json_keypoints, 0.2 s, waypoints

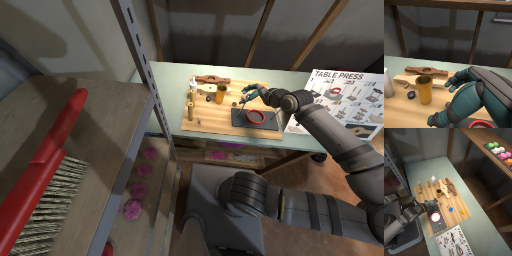R 452 -10 971, 19 63 -75, 97 -24 4, 57, tips 13 1 105, 18 71 106, 3 70 105. Base. Camera 6 166 1393, 51 6 -86, 12 -99 0
{"arm": {"points": [428.5, -86.0, 1061.6, 414.5, -0.9, 969.8, 488.6, -19.6, 973.1], "thumb": [12.8, 1.3, 104.8], "index": [17.6, 71.4, 105.6], "middle": [3.2, 69.5, 105.4]}, "base": [0.0, 0.0, 0.000]}

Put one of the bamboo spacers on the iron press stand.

{"arm": {"points": [454.4, -10.1, 1066.4, 424.9, 63.7, 970.8, 489.9, 64.2, 973.3], "thumb": [13.1, 10.4, 104.6], "index": [17.6, 69.4, 105.1], "middle": [3.2, 67.4, 105.4]}, "base": [-0.1, 0.1, 0.000]}
